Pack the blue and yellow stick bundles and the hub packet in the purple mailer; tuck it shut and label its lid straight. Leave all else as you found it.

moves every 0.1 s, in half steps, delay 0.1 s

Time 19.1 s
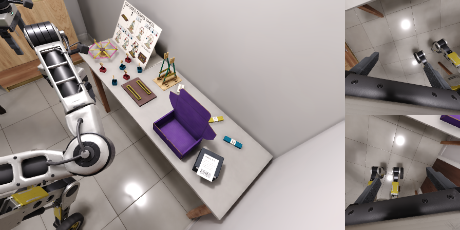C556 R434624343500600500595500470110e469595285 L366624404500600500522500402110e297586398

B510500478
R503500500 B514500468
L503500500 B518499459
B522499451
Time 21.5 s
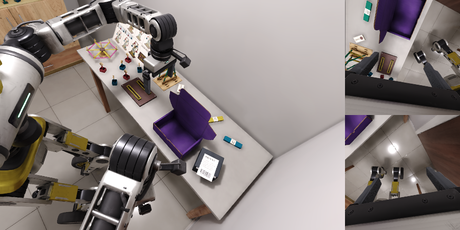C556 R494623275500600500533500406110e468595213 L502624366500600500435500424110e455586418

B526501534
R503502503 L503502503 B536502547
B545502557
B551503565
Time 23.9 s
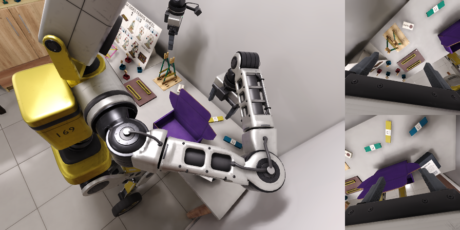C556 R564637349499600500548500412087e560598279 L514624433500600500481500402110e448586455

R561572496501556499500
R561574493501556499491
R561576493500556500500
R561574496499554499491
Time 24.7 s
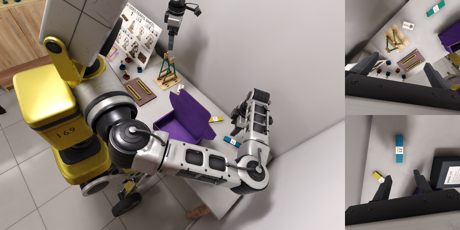C556 R589669347499600500470500405053e560609281 L514623433500600500481500402110e448586455

R526562498500522500500
R508548500501508499500
R500526500
hold
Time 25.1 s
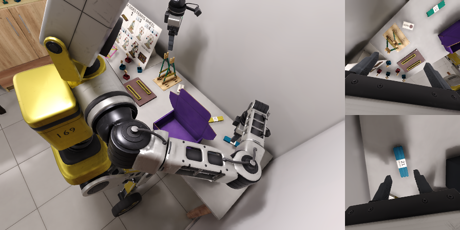C556 R595682346500600500452500412053e559614286 L514624433500600500481500402110e448586455

hold
hold
hold
R499524501500500500491
R497548500500500500485
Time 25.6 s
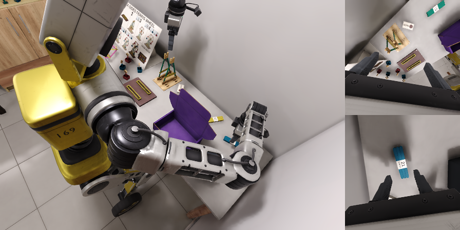C556 R595684346500600500452500412053e559615286 L514623433500600500481500402110e448586455

R497554500
R500546500
R500526500
R500508500
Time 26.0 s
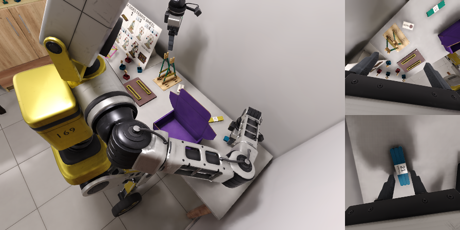C556 R595694346500600500452500412038e558619288 L514623433500600500481500402110e448586455

hold
R500500500500500500481
hold
hold
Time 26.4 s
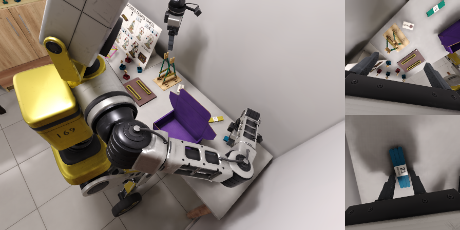C556 R595695346500600500452500412024e558620288 L514624433500600500481500402110e448586455

hold
R500496500
R500482500
R500464500
R500448500
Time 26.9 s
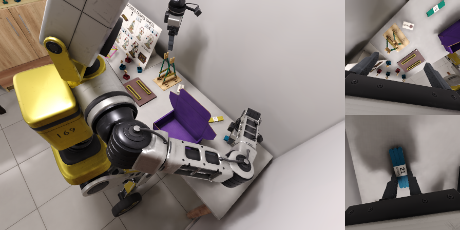C556 R595692346500600500452500412024e558618287 L514624433500600500481500402110e448586455

R500442500e508470490
R500448500
R499462499
R500480500
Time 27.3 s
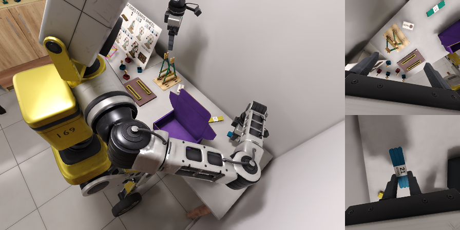C556 R595682346500600500452500412024e559614285 L514623433500600500481500402110e448586455

hold
hold
hold
R485476498500498500492
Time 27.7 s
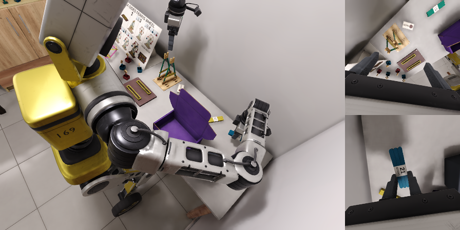C556 R595679346500600500452500412024e559613285 L514624433500600500481500402110e448586455

R469450496500496500500
R459428494500494500500
R452416492499492501500
R449408492499492501500
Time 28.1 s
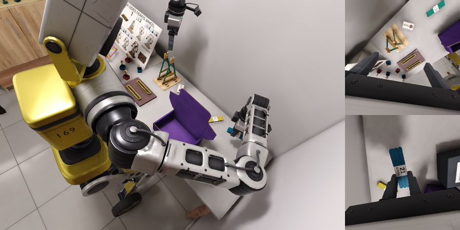C556 R588667345501600500455501411024e559608278 L514624433500600500481500402110e448586455

R447408492500492503500e498464474
R447408492500492503500e499458482
R448408490499492501500
R448408493499492501500
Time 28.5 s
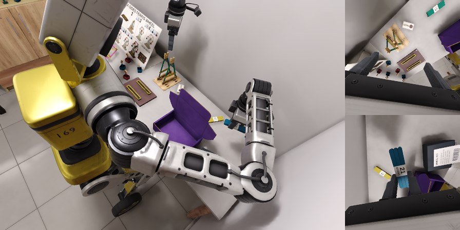C556 R577647343500600500460500408024e559599274 L514624433500600500481500402110e448586455

R447410492500492500500
R442414490500492500500
R437418490499490501500e496450496
R424434491499484501500e492438491
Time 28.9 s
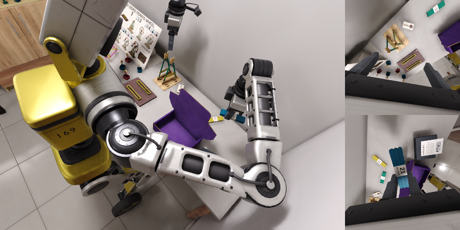C556 R564627341501600500466500406024e558591272 L514623433500600500481500402110e448586455

R410454487500480503500e491454487
R402480484500476503500
R402504484500472500500
R414538489500462500500
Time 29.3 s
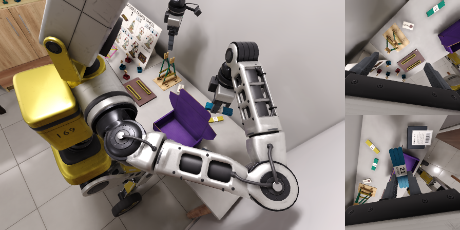C556 R547619339500600500480500402024e557585271 L514623433500600500481500402110e448586455

R432568491500454503500
R462590494500452503500
R486600499500454503500
R496604501500454503500
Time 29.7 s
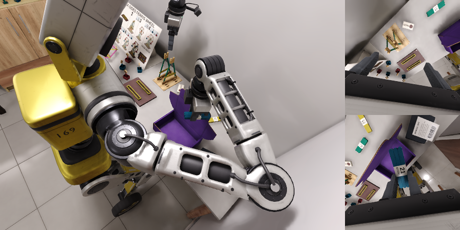C556 R533632337500600500512500401024e558590270 L514624433500600500481500402110e448586455

R500606500500454500500e497544494
R500604500501454499500e496550496
R500602500501456499500e496550496
R500602500500460500500
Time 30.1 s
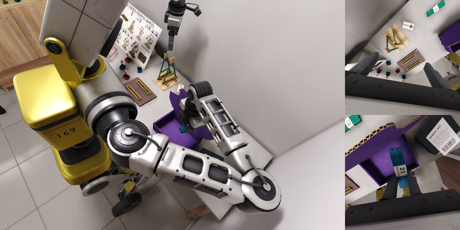C556 R532659337500600499549500413024e557604269 L514623433500600500481500402110e448586455

R500598500500468500500
R500590500501480499500
R500584500501490499500
R500576500
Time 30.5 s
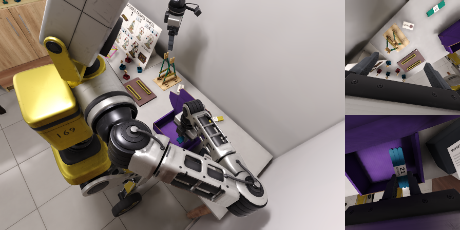C556 R532678337500600499566500425024e556611270 L514624433500600500481500402110e448586455

R500566500
R500550500
R500532500
R501516501
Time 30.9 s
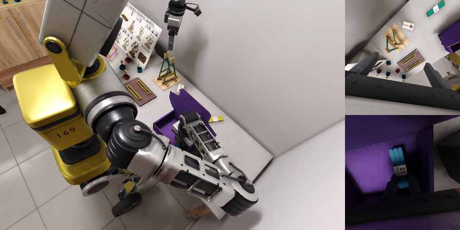C556 R532693337500600500567500426024e555619271 L514623433500600500481500402110e448586455

R500504500
hold
hold
R500502500500500500514
hold
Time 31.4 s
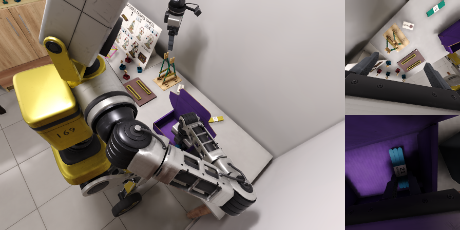C556 R532694337500600500567500426026e555619272 L514624433500600500481500402110e448586455

hold
hold
R500484500
R500460500
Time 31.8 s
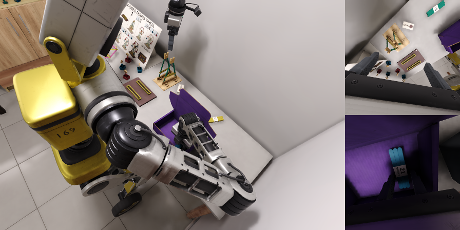C556 R532694337500600499567499426038e555619271 L514624433500600500481500402110e448586455

R500436500e509464495
R500422500e509460495
R500414500499502501500
R500410500499504501500
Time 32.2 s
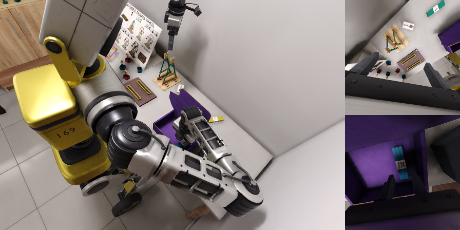C556 R532679337500600500567500425038e557611270 L514623433500600500481500402110e448586455

R501404499500506500503
R500400500500508500500
R500400500500510500500
R501400501500510500500e504450507
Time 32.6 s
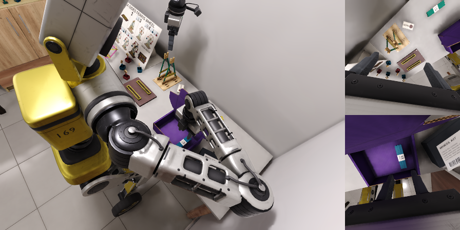C556 R532661337500600500563500423041e557604269 L514623433500600500481500402110e448586455

R508400506499510501500
R516402515499512501500
R534418529500514500503
R556440547500514500500
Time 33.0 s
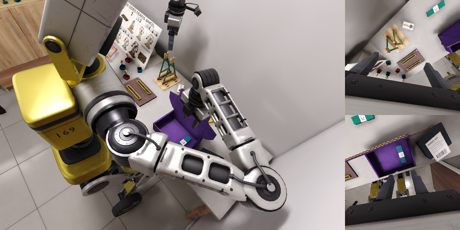C556 R535636339500600500556500417042e559592273 L514624433500600500481500402110e448586455

R571464560500512500500
R576484566500510500500
R579498566500510500503
R579508566500510500500e506496554
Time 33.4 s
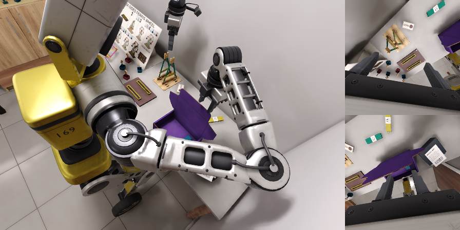C556 R548629350499600500549500413044e560591281 L514624433500600500481500402110e448586455

R578522565501512499500
R574540560500512497500
R563562551500512497503
R552580542501512499500
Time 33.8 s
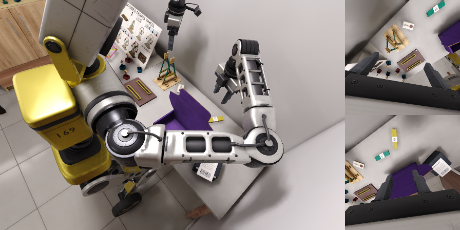C556 R564633364499600499541500409047e561592293 L514623433500600500481500402110e448586455

R540592532501512499500
R531600526501510499500
R527602521501510499500e496540522
R526602520500510497500e494536527
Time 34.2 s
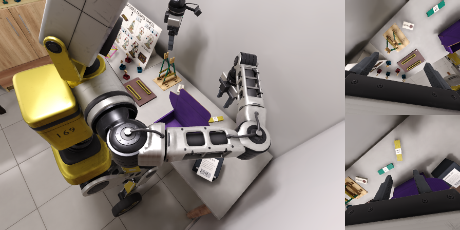C556 R574655372499600500532500405050e561602302 L514623433500600500481500402110e448586455

R523600520500510497503
R520596517501508499500
R515584511
R508568506501502499500
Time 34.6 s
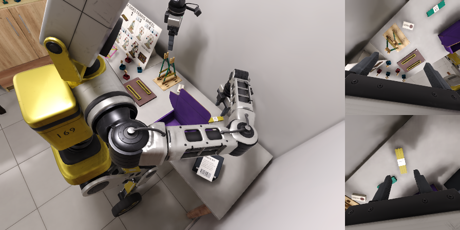C556 R579673376499600500526500403053e559609307 L514624433500600500481500402110e448586455

R501544501
R500518500
R500502500500500500500
hold
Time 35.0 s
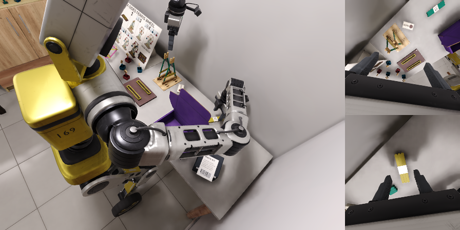C556 R580684376500600500525500403053e558614309 L514623433500600500481500402110e448586455

hold
R497524500500500500491
R496546498500502500485
R497554497
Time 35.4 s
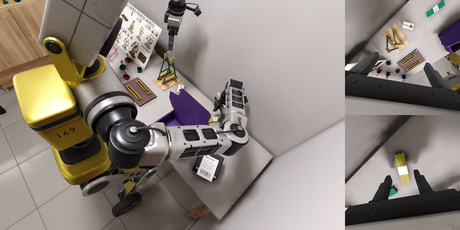C556 R579689376500600500524500403038e557617310 L514624433500600500481500402110e448586455

R499544499
R500526500
hold
hold
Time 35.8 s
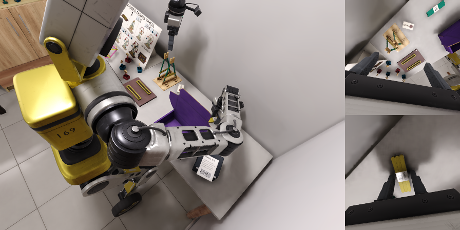C556 R579695376500600500524500403038e556620311 L514624433500600500481500402110e448586455

R500500500500500500482
hold
hold
hold
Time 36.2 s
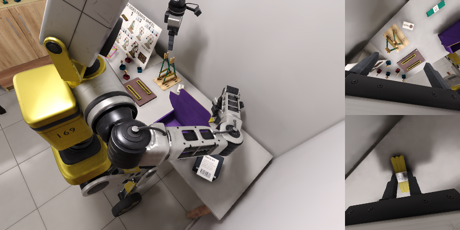C556 R579695376500600500524500403024e556620311 L514624433500600500481500402110e448586455

R500496500
R500482500500500500495
R500464500e509476495
R500448500
R500442500
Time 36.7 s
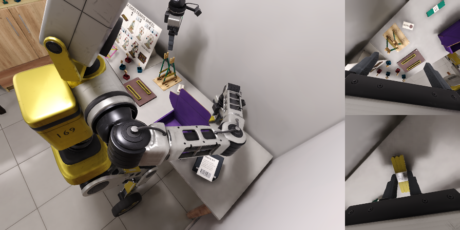C556 R579688376500600500524500403024e557616309 L514623433500600500481500402110e448586455

R500450500
R500462500
R499480501
hold
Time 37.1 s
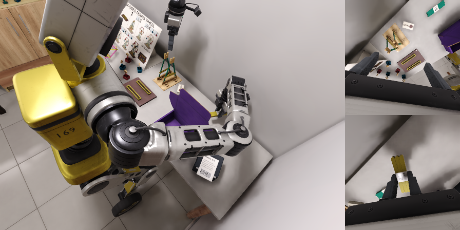C556 R579680376500600500524500403024e558613308 L514624433500600500481500402110e448586455

R500500500
hold
R499496499500498500492
R489476494500496500500
R478452488500492500500
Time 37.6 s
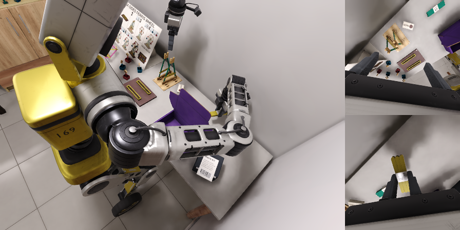C556 R578677376500600500526500403024e559611307 L514624433500600500481500402110e448586455

R467428481500488500500
R460414480499486501500e510458467
R457410477499484501500e509452468
R456408475499484501500
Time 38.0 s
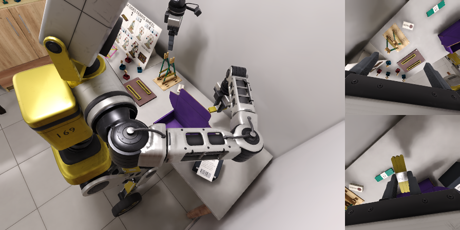C556 R571662372500600500534500406024e561605301 L514623433500600500481500402110e448586455

R457408477499486501500
R456408478500486500500
R456408478500484500500
R456408475499484501500
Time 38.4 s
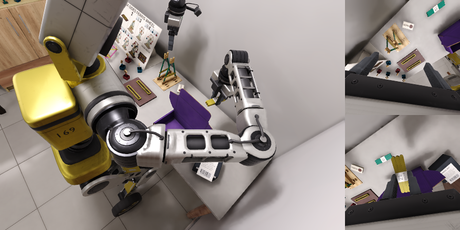C556 R562642367500600501545500411024e561597295 L514624433500600500481500402110e448586455

R453412475499484501500e496454490
R448418472499486501500e494444484
R434434466499488501500e493448477
R421456458500488500500e493464477
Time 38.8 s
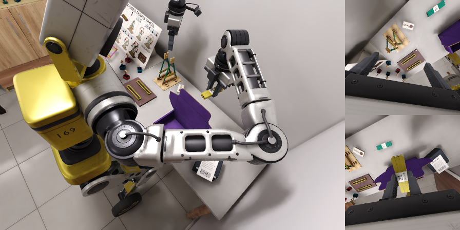C556 R550623361500600500555500416024e561586292 L514623433500600500481500402110e448586455

R414484453500490500500e495486477
R416508455499494501500e498496480
R430542464499494501500
R447574475499494501500
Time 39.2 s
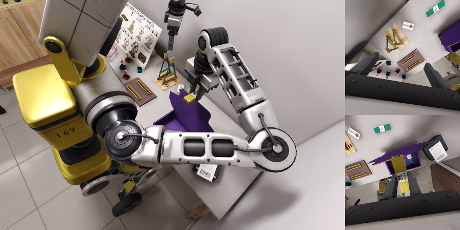C556 R532621351501600500560499420024e560581287 L514623433500600500481500402110e448586455

R472594487500496503500
R490602495501496501500
R499604499501496501500
R500602500500496500500
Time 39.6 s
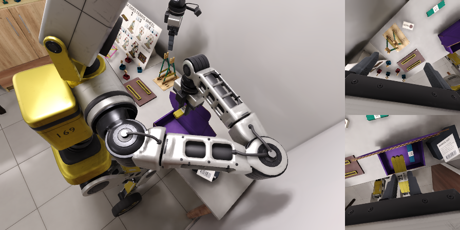C556 R527645348500600500563500423024e561594285 L514624433500600500481500402110e448586455

R500602500500494500500
R500602500
R500600500501496499500
R500596500
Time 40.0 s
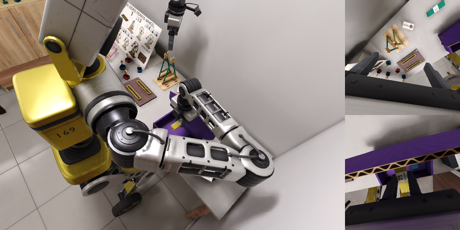C556 R527668348500600499566499425024e561606285 L514623433500600500481500402110e448586455

R501588501
R500582500
R500574500500498500500
R500566500
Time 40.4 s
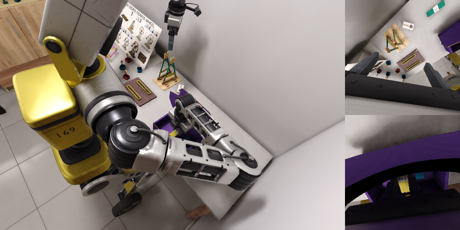C556 R527684348500600499567499425024e559613285 L514623433500600500481500402110e448586455

R500550500
R500532500
R500514500
hold
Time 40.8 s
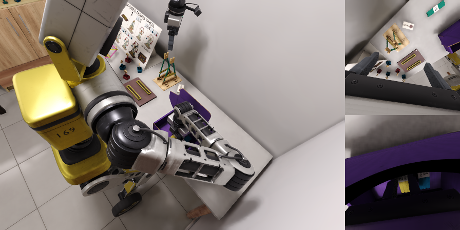C556 R527694348500600499567499426024e558619286 L514623433500600500481500402110e448586455

R500500500
hold
R500500500500500500514 L503500497500498500496
L522500488501484499500
R500496500 L544500477504470499491
R500474500500500500489e506482500 L560502467506458497500
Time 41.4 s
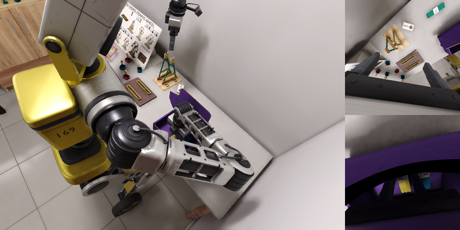C556 R527694348500600499567499426038e558619286 L517624431501600501490501401100e453586453

R500446500500500500497e509470498 L566508462507450496493
R500426500e510462493 L557522467509446495500
R500416500500500500504 L545538475507444493494
R500408500501494501500 L526560487506446492500
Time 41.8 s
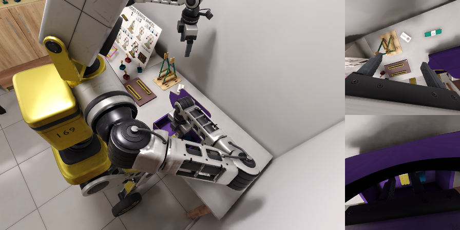C556 R527684348500600500567500426035e559614286 L529626424501600506522506403093e463585448

R497404500501486501500 L513576496506446489494
R496402498501478501500 L506584500506446489500
R496398498503472503500 L501588501506446489493e500534503
R494396497503470503500e503444492 L501588501506446489500
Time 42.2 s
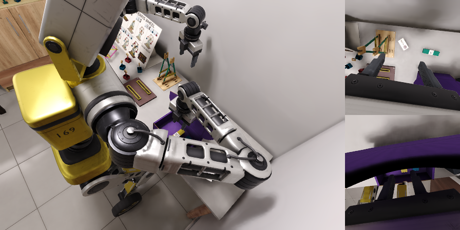C556 R527663348500600501574501433038e561604284 L533641423504599513560507421081e466591447

R494396497504468502497e499444493 L500588503506444489494
R499398499504466502500e498450491 L499590501505444490500
R510402499503464503500 L499590501505446490495
R539422505506456503500 L500586503505452490500
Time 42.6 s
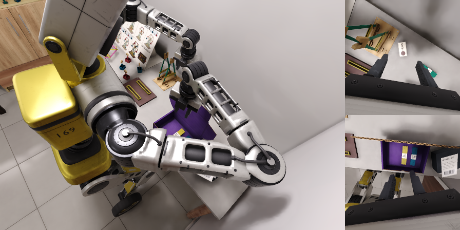C556 R526639347498600504588504453035e560592282 L533661423505598519588505453068e467600446

R570446512507448502496 L500582503505460490500
R593474516508446500500 L500570500503476494500
R600494518508448500500 L500552500
R603508515508448500500 L501526501
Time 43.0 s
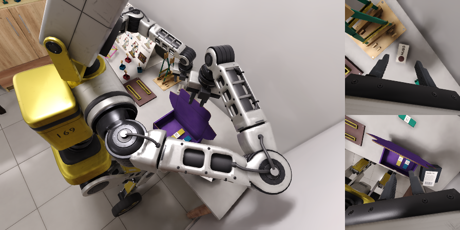C556 R542626350493599508600507493031e560591277 L533681424504597524598500481063e469611443

R603518515510446499496 L500508500
R600532512511446498500e500516497
R594544509511446498500
R589556503510448496500
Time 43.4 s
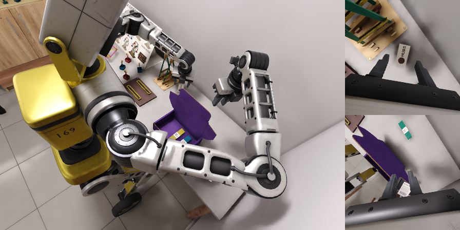C556 R564631352489599512594506534027e560595277 L533683424505597524598500480063e469612443

R581564502510452496497
R565558500510460496500
R548544502507470496500
R525524501
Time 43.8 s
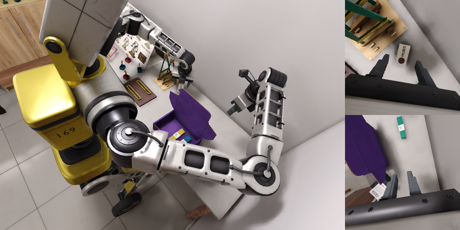C556 R580643353486598515578502563024e560601279 L533683424505597524598500480063e468612443

R508508500501496499500
hold
hold
L501524499500500500490
